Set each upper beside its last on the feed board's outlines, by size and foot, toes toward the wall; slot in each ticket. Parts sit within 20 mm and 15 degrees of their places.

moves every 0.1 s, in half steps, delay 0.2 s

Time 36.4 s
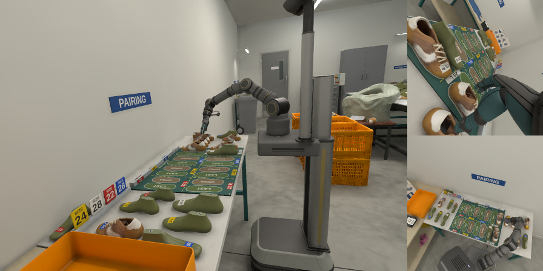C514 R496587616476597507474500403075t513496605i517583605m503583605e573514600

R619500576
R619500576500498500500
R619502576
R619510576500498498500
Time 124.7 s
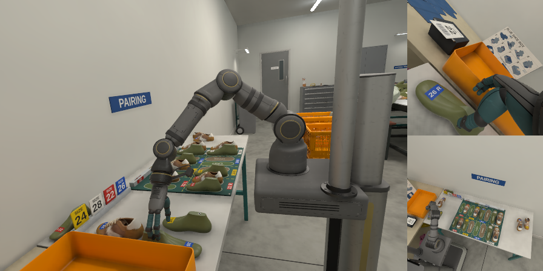C514 R463598374500600500474500404061t513502605i518576606m503577605e520506437

hold
hold
hold
R501500504
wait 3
R500506502
R500516500500502500500
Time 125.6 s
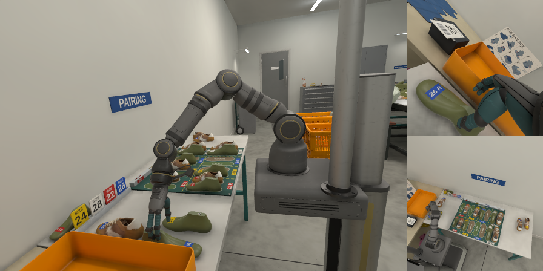C514 R463598375500600500474500404061t513502605i518576606m503577605e520506437

R500532500
R498548499
R500556500
R500560500
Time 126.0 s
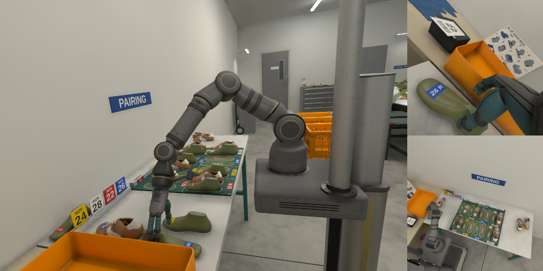C514 R463601374500600500473500404061t513502605i518576606m503577605e519507437

R500552502
R500544502
R500530502
R500520500
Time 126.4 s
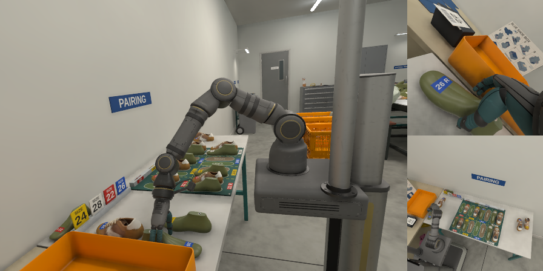C514 R463610374500600500473500404061t513502605i518576606m503577605e516513437

hold
hold
R500500502
hold
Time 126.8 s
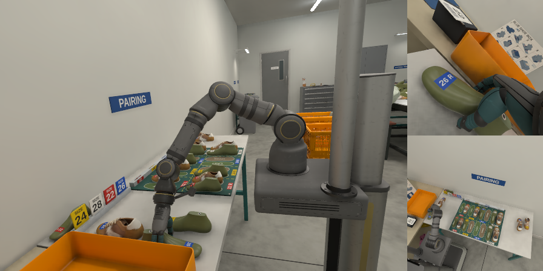C514 R463614374500600500473500404061t513502605i518576606m503577605e514516437

hold
Rt500505500i500496500m500495500
hold
Rm500495500
Rt500504500i500496500m500495500
Rt500499500m500495500
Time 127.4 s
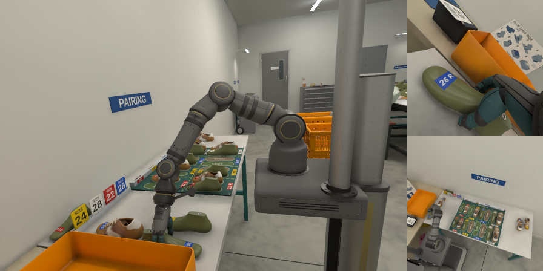C514 R463614374500600500473500404054t513506605i518573606m504572605e514516437

Rt500499500i500496500m500495500
Ri500496500m500495500
Ri500496500m500495500
Ri500495500m500500499
Ri500495500m500501500
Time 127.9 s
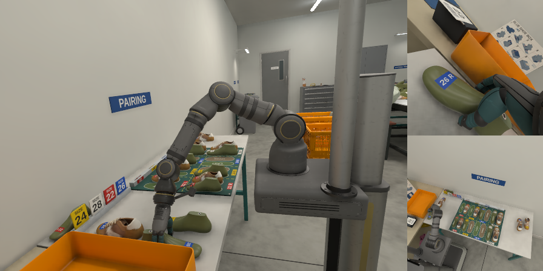C514 R463614374500600500473500404049t513506605i518568606m504566606e514516437

Rt500502500i500499500m500499500
Rt501512500i500494499m500495500
Rt501522498i500489498m500492498
Rt502527496i500484496m500491497
R500492502
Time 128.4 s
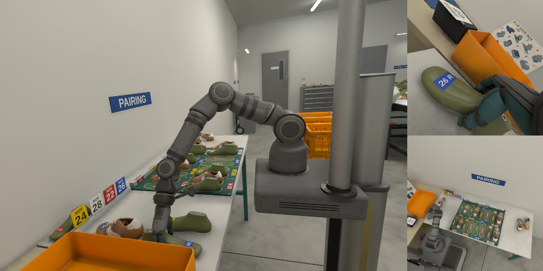C514 R463614374500600500473500404047t513505605i518565606m504564605e514516437

R500482502t501527495i499483496m500490497
R500458502
R500430502
R504404516500504500500
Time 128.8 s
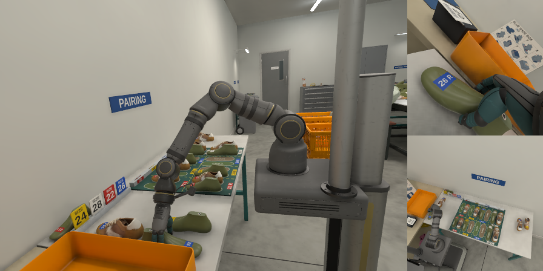C514 R463613374500600500473500404044t513507605i518564605m503564605e514516437

R511392536500512500500
R520400567501524498500
R532420597503536497500
R540446622509550494500
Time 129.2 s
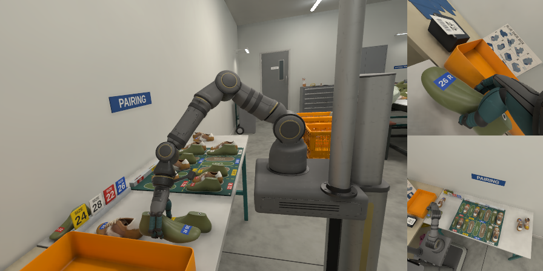C514 R463598377500600500470500405044t512507605i517564605m503564605e520507438

R544468638513562493500
R546484645516572488500
R544494648515578486500
R544498646515584484500
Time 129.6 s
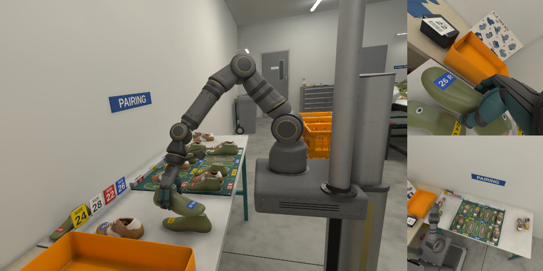C514 R470590396503600504445505417044t512507604i517564605m503564605e534494442

R541498642514586482500
R540498638512588481500
R539498635508588482500
R539498633506588484500
